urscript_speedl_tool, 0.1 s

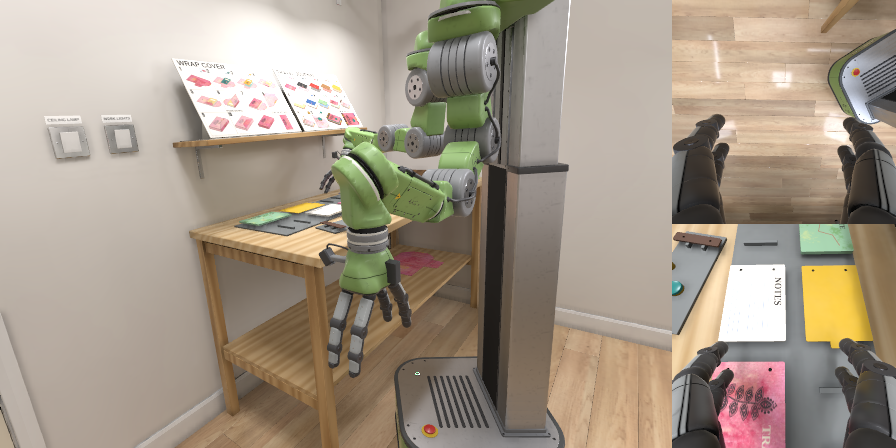R -14 248 1526, -34 83 -45, -79 0 61, 124, tips 18 -70 147, 18 70 147, -18 70 147, -18 -70 146. L 34 318 501, 0 100 0, 63 0 78, 126, tips 18 74 147, 18 -74 147, -18 -74 147, -18 74 147. Base. Camera 324, -2 25 97, 100 7 0

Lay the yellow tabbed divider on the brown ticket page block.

speedl(in_tool([0.172, 0.082, 0.136, -0.04, 0.56, 0.00]), a=5) # right
rq_move(5) # right
set_thumb([0.000, 0.000, 0.000]) # right
set_index([0.000, 0.000, 0.000]) # right
set_middle([0.000, 0.000, 0.000]) # right
set_ring([0.000, 0.000, 0.000]) # right
speedl(in_tool([0.000, 0.000, 0.000, 0.00, 0.00, 0.00]), a=5) # left
rq_move(0) # left
set_thumb([0.000, 0.000, 0.000]) # left
set_index([0.000, 0.000, 0.000]) # left
set_middle([0.000, 0.000, 0.000]) # left
set_ring([0.000, 0.000, 0.000]) # left
set_base([0.000, 0.000, 0.00])
